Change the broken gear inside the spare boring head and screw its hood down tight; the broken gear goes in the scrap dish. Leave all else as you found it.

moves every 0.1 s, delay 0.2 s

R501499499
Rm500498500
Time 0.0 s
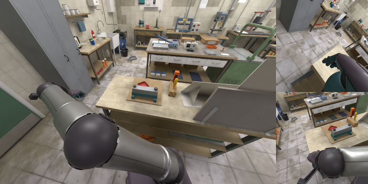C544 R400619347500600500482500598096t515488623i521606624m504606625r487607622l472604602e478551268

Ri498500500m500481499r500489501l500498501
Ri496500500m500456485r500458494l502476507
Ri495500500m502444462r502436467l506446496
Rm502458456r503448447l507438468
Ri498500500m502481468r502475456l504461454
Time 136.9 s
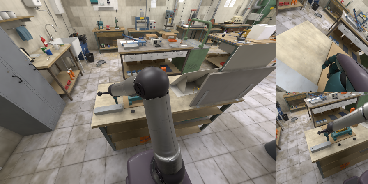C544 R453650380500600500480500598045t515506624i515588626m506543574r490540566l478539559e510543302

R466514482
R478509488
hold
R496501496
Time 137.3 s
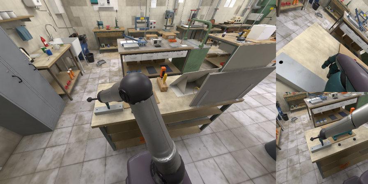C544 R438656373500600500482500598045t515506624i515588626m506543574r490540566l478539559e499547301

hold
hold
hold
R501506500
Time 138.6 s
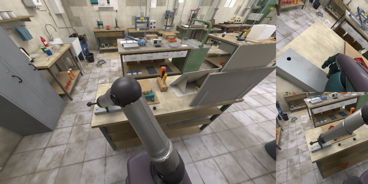C544 R436666372500600500482501598045t515506624i515588626m506543574r490540566l478539559e491552303

R501503499
R501502499i500496500
Rt500504500i500495500
R501501499t500504500
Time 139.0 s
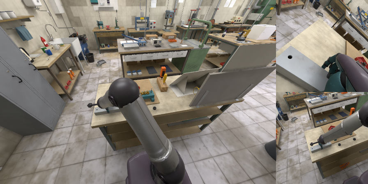C544 R436668372500600500482500598040t515509624i515585626m506543574r490540566l478539559e489553303

Ri500495500
Rt500498500i500495500
Rt500502500i500497500
Rt500508499i500493499m500500498r500500498l501500499
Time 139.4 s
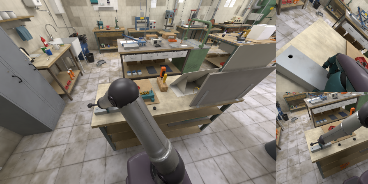C544 R436669372500600500482500598036t515511624i515580626m506543574r490540566l478539559e489554303

Rt501514499i501487498m500500497r500500497l501500497
Rt501515499i501486498m500500497
R502497500t500516499i501484498m500500497r500500497
R502493499m500500497r500500497l501500498
R502487500m500500497l501501498
R501480499t501515498m500500497r500500497l500501498
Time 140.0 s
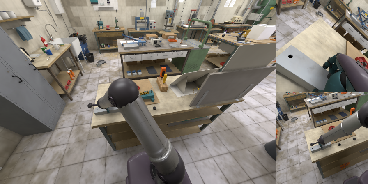C544 R436669372500600500482500598033t515513624i515579625m506543571r490540563l479539556e489554303

R502471500m500500497l500500498
R505460501m500500497r500501497l500500498
R511450504
R519442507m500500497r500501498l500501498
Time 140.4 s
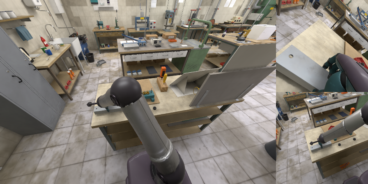C544 R436664372500600500482500598033t515513625i515579625m506544567r490540560l479540554e492551302

R528439511
R537440515
R546446519m500501499r499501499l500501499
R552452522
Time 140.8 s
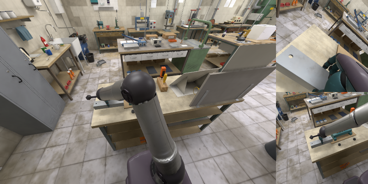C544 R441648375500600500482500598033t515513625i515579625m506544564r490541557l479541552e503544299

R557459524e540488491
R560465525t500515498r500502499
R563472526
R565477527
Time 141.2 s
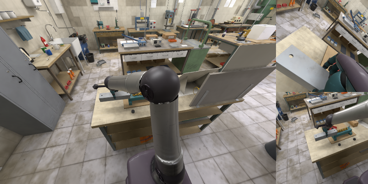C544 R456632381500600500482500598034t515513625i515579625m506544563r490542556l478542551e516539295

R566483528
R567487529501499500500
R567492529
R567497528
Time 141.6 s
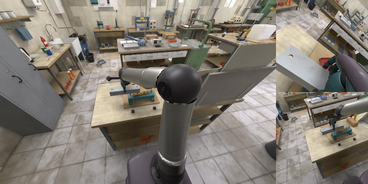C544 R476624390500600499482501598034t515513625i515579625m506545563r490543556l478542551e526537293

R562503526
R553509522
R539513516
R523516509
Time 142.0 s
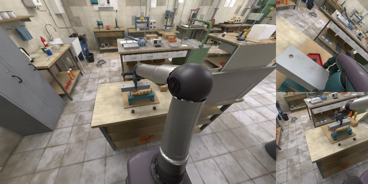C544 R497623399500600500481500598034t515513625i515579625m506545563r490543556l478542551e533538295

R511513504
hold
R502503499
hold
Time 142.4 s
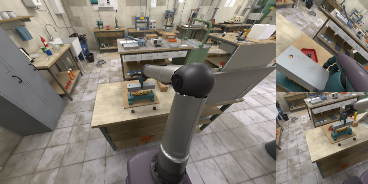C544 R507628404500600500481500598034t515513625i515579625m506545563r490543556l478542551e537539299

hold
R501498499
R501499499
R500504499
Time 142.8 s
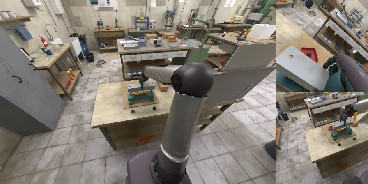C544 R507630404500600500481500598034t515513625i515579625m506545563r490543556l478542551e537539300

R499510499
R499519499499501499500
R499524500
R500524500
R500519499
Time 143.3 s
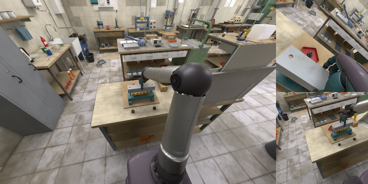C544 R507633404500600500481500598034t515513625i515579625m506545563r490543556l478542551e536540301

R501511499500500499500
hold
R500500499
hold
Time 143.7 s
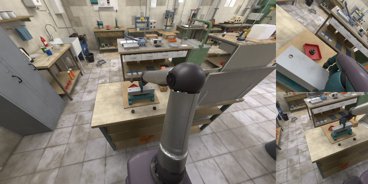C544 R507640404501600499482501598034t515513625i515579625m506545563r490543556l478542551e535542305

hold
hold
R501499499
R501501499
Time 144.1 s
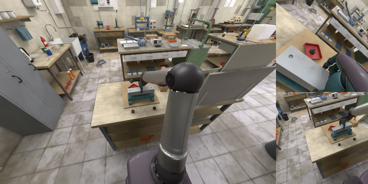C544 R507641404502600499482501598034t515513625i515579625m506545563r490543556l478542551e534542305

R501503499
R501505499
R501505499
R501505499
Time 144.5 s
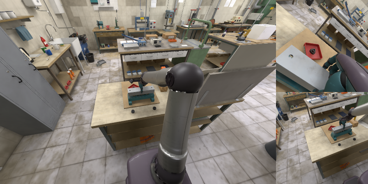C544 R507641404502600499482501598034t515513625i515579625m506545563r490543556l478542551e534542305

R501505499
R501505499
R500505499
R500505499
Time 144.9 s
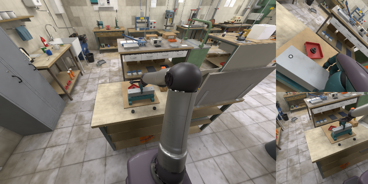C544 R507644404502600499482501598034t515513625i515579625m506545563r490543556l478542551e534543306

R500505499
R501505499
R501504499
hold
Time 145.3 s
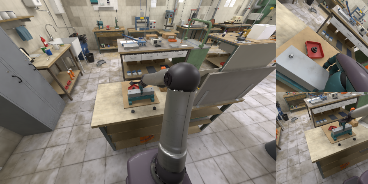C544 R507646404502600499482501598034t515513625i515579625m506545563r490543556l478542551e534543307

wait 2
Rt500508499i501492499
R501499499t500499500i500499500
R501498499t500498500i500502500
Rt500496500i500504500
Rt500492500i500509500m500499503r500499502l500499501
Rt500494500m500499506r500496504l501497503
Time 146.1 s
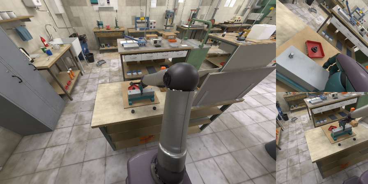C544 R507647404502600499482501598036t515511625i515580625m506545563r490543556l478542551e533543308

Rt500497500i500505500r500499505l501498505
Rm500500506r500499503
R500495499t500501500m500500506r500500506l500500502
R500487499l500501503
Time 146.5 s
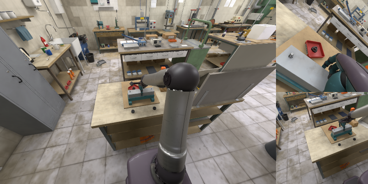C544 R507647404502600499482501598046t515505625i515588626m506543568r490540559l479539554e533543308

R502478497500498500500t500511500i500489500m500500503r500499505l500500504
R506472494500495501500r500500502
R515473487500490501500t500510500i500489500
R525477479500483501500t501501500i501498500
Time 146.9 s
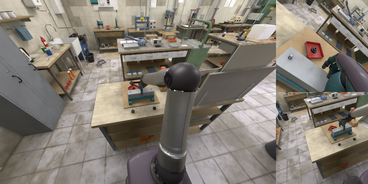C544 R507644404502600499481501598043t515507625i515586626m506543574r490540565l478540558e534543306

R535484471500476500500t500500499i500498500
R542494465500470501500t500502500e558501476
R545503461500464501500t500501500i500497500e560507479
R546516460500459502500t501507500i501491499m500500499r500500499l501500499e567517486
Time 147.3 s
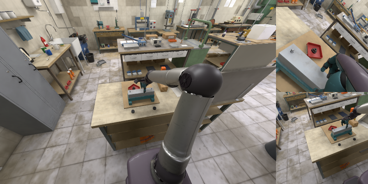C544 R513636398502600499466501594030t515515625i515577626m506543574r490540566l478539559e545540300

R545528461500455502500t500501500i500498500m500501500r500500501l501500500e573529495
R541541465500454502500t500501500i500502500r500500501e575540505
R534550470500456502500m500500501l500500501
R525554477500462502500i500502500
